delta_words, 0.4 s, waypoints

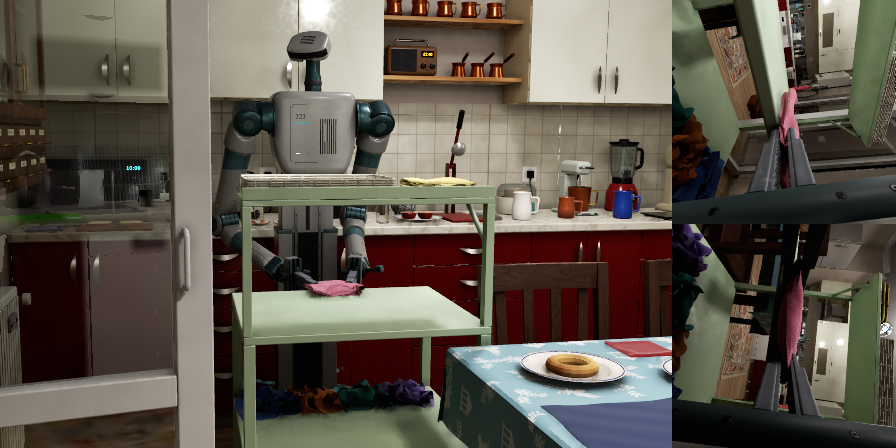R -72 494 2417, 52 6 -85, 1 -100 -7, 10. L 47 495 2442, -15 6 -99, 2 -100 -7, 10. Base. Camera 1301, 0 12 99, 100 -1 0

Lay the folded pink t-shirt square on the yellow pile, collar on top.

R left 7 away 34 close 5 L left 6 up 1 away 35 tipaway 0 close 5 B500500500
